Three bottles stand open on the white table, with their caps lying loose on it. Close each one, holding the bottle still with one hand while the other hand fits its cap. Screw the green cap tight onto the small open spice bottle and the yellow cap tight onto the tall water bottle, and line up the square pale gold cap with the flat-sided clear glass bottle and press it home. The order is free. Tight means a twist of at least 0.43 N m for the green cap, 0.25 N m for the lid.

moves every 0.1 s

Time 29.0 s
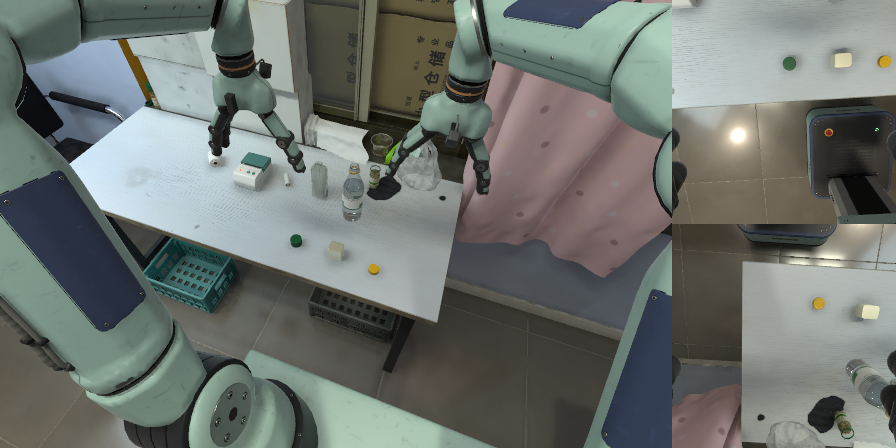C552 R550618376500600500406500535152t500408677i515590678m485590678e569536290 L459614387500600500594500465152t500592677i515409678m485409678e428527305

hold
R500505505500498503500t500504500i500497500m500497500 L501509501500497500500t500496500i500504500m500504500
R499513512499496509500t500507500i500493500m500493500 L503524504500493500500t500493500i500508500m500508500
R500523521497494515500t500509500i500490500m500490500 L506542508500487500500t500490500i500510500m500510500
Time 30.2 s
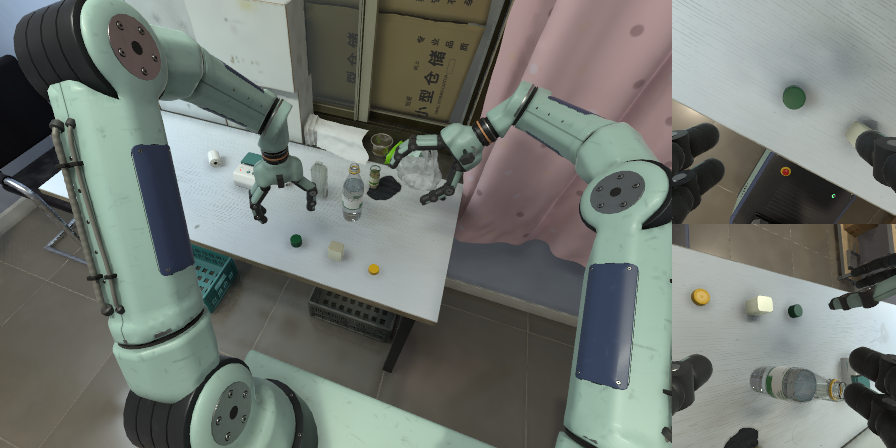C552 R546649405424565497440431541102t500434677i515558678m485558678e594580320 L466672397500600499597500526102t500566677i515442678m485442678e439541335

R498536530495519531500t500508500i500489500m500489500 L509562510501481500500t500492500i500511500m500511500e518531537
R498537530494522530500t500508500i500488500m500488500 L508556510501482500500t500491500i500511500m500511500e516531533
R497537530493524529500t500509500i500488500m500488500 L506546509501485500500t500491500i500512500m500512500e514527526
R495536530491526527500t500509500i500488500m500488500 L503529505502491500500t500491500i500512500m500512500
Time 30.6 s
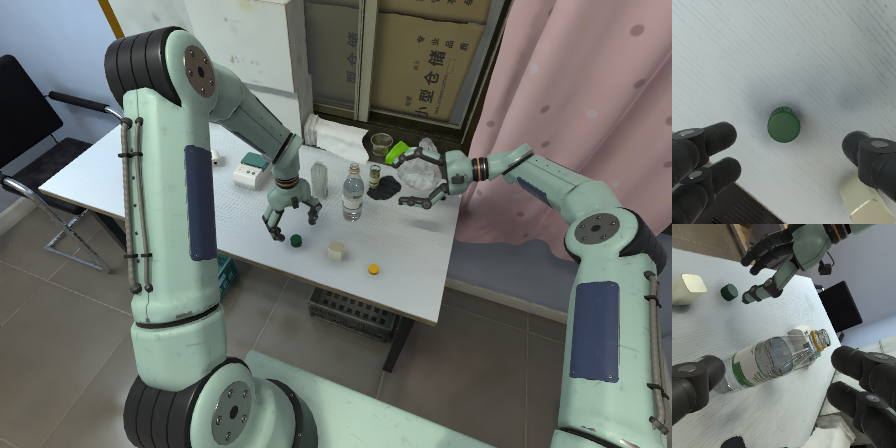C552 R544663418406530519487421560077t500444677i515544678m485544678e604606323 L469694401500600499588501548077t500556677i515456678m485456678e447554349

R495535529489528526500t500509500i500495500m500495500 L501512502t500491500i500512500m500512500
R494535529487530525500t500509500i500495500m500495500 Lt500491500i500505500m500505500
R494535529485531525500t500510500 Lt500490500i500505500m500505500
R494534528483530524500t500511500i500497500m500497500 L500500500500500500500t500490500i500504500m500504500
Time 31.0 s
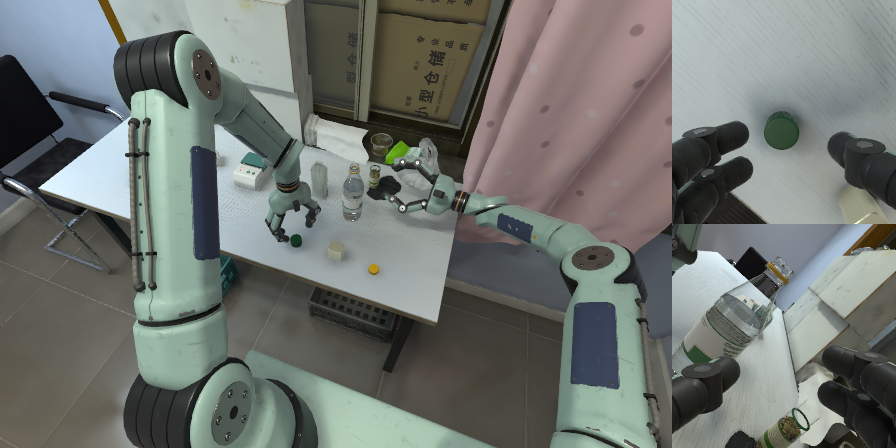C552 R542677431415504553540439569059t500456677i515538678m485538678e610625320 L469695401500600500587500549057t500544677i515465678m485465678e448555351

R494533527482529522500t500508499i500493499m500493499e507536490 L500500500t500489500
R494530525481527520500t500501500i500499500m500499500 Lt500496499i500504499m500504499
R493527523481524519500t500501500 Lt500489497i500509498m500509498
R494525521482521517500 Lt500497500i500500499m500500499
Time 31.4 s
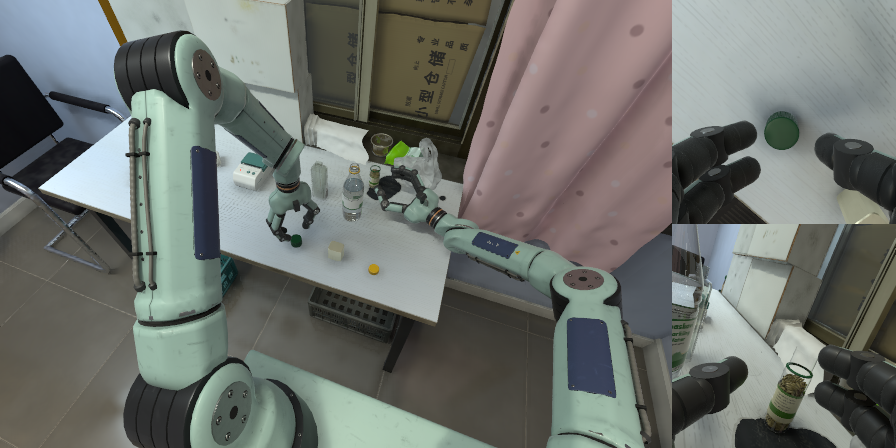C552 R540688441436500577573469561053t500460676i515535678m485535678e610640317 L469695401500600500587500549043t500535676i515470678m485470678e448555351

R494523520483519516500 Lt500494499i500502499m500502499
R494520519484517515500 Lt500502501i500496501m500496501
R495515513488512511500e490529495 Li500497501m500497501
R498508505494506506500e495517496
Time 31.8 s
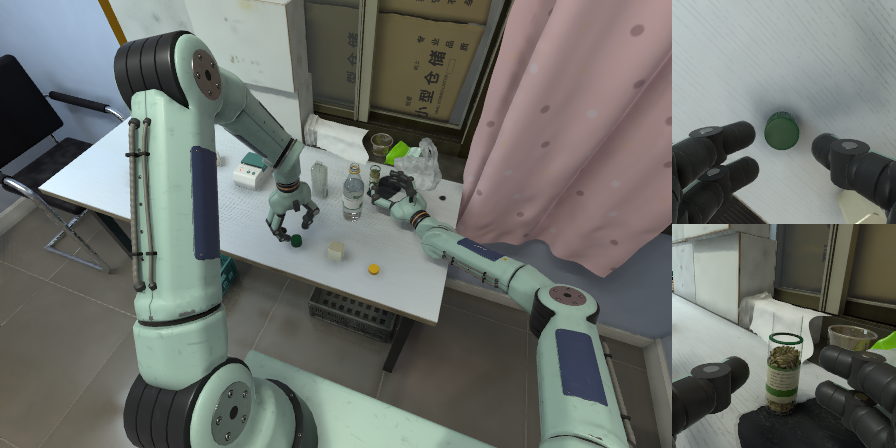C552 R539697449455507589589499546052t500462676i515536678m485536678e606653316 L469695401500600500587500549042t500533676i515468678m485468678e448555351

R500502501e499506498
Re500500499
hold
L500502500
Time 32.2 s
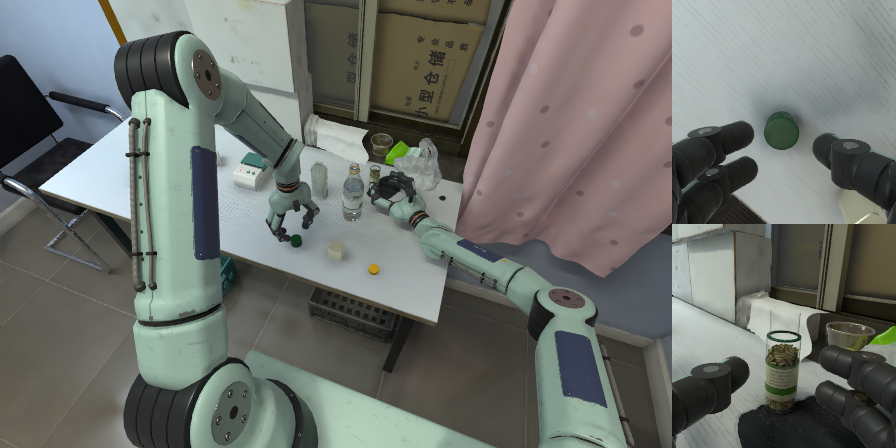C552 R539697449455507589589500545052t500462676i515536678m485536678e606655315 L469695401500600500587500549043t500534676i515468678m485468678e448555351

L500512499
L500521499
L500524499
L500520500
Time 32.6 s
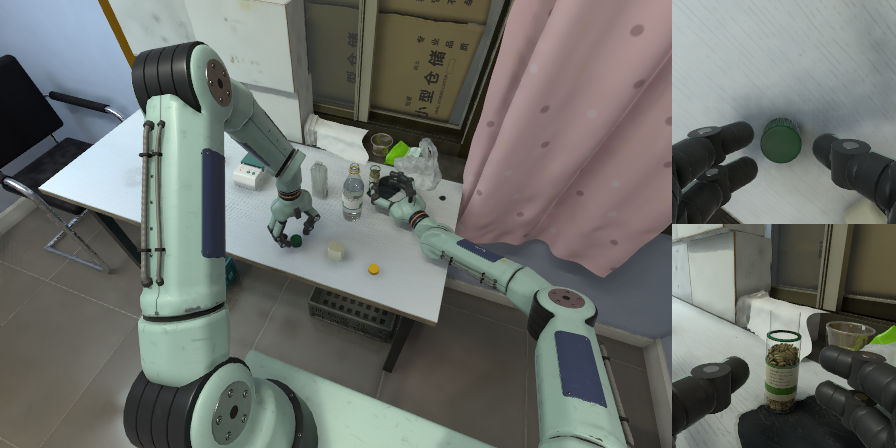C552 R539697449455507589589500545052t500462676i515536678m485536678e606655315 L469702401500600500587500549043t500534676i515468678m485468678e450560354

L499515499
L500510500
L500505500
hold
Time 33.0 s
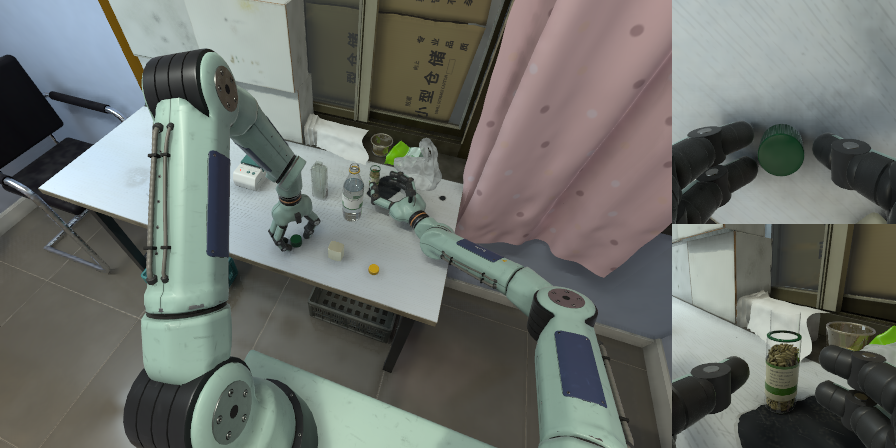C552 R539697449455507589589500545052t500462676i515536678m485536678e606655315 L469707401500600500587500549043t500534676i515468678m485468678e451563357

hold
Lt500498500i500502500m500502500
Lt500495500i500505500m500505500
Lt500491500i500509500m500509500
Lt500490500i500510500m500510500
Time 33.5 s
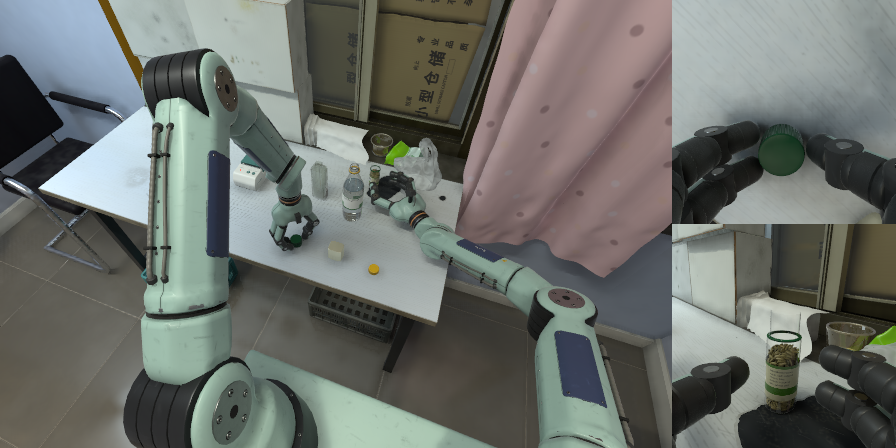C552 R539697449455507589589500545052t500462676i515536678m485536678e606655315 L469707401500600500587500549030t500527677i515474678m485474678e451563357

Li500507500m500507500
Lt500491497i500506498m500506498
Lt500480491i500514494m500515494
Lt500470485i500523490m500523490
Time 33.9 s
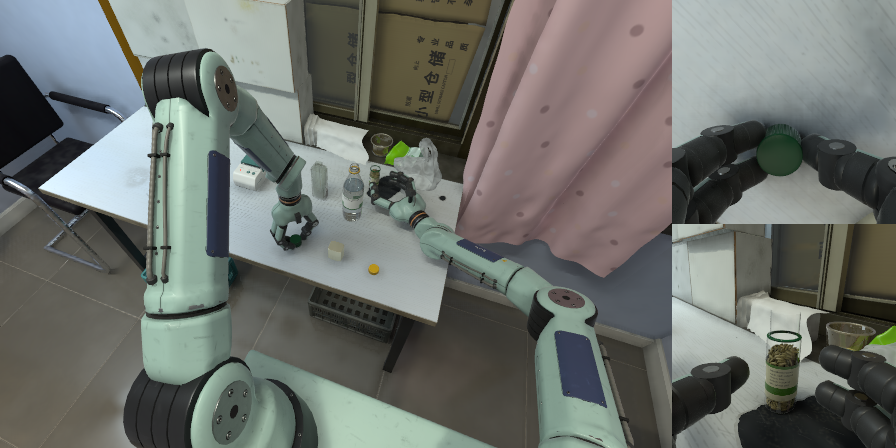C552 R539697449455507589589500545052t500462676i515536678m485536678e606655315 L469707401500600500587500549023t500523676i515477677m485477678e451563357

Lt500472486
Lt500472487i500524491m500524491
hold
hold
L500485500
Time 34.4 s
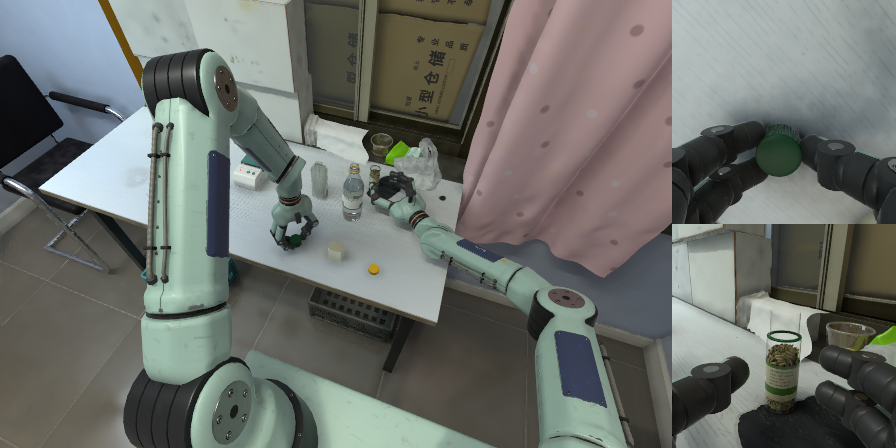C552 R539697449455507589589500545052t500462676i515536678m485536678e606655315 L469707401500600500587500549022t500522675i515477677m485477677e451563357

L501468500
L505453500
L511449500e494472477
L525453502500498500500
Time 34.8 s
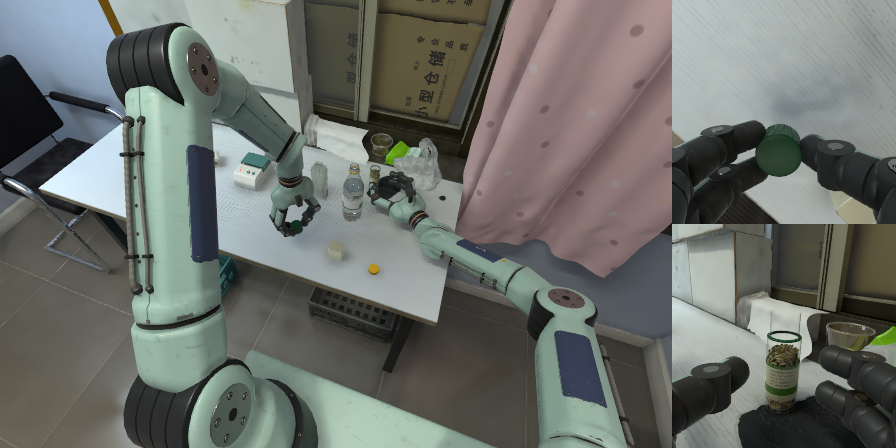C552 R539697449455507589589500545052t500462676i515536678m485536678e606655315 L472688401500600501587500549022t500522675i515477677m485477677e449552349

L538462504499496500500
L551469505499495500500
L556473505499495500500
L558474504500496500500
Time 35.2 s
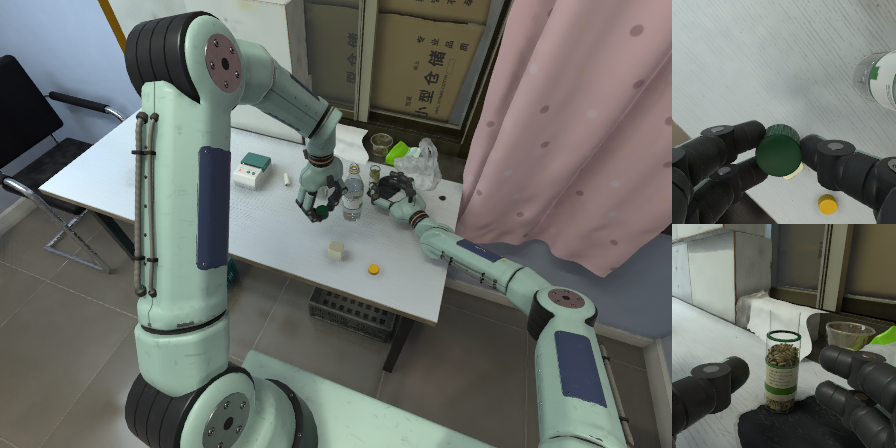C552 R539697449455507589589500545052t500462676i515536678m485536678e606655315 L493675403500600500583500555022t500522675i515477677m485477677e457548344

L558474505500496500500
L557475506500495500500e529504500
L556479508500495500500
L551487516500495500500
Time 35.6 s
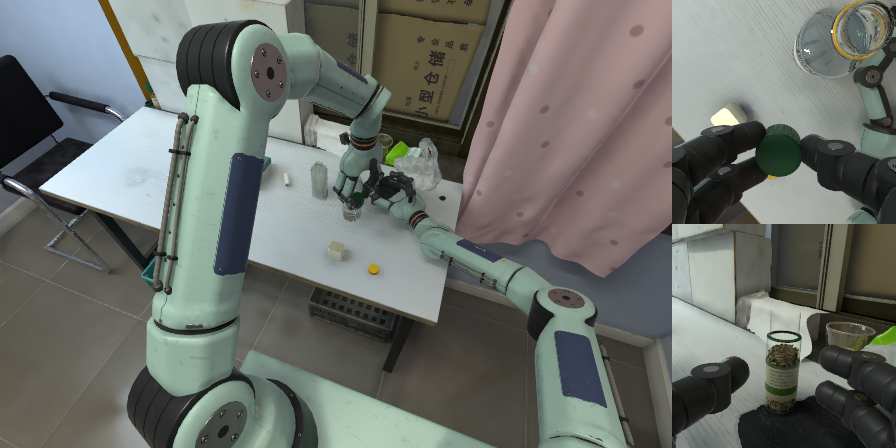C552 R539697449455507589589500545052t500462676i515536678m485536678e606655315 L517665406500600500580500561022t500522675i515477677m485477677e471549344

L546496524500496500500
L537506532500496500500
L529513537500496499500
L523516536501497499500
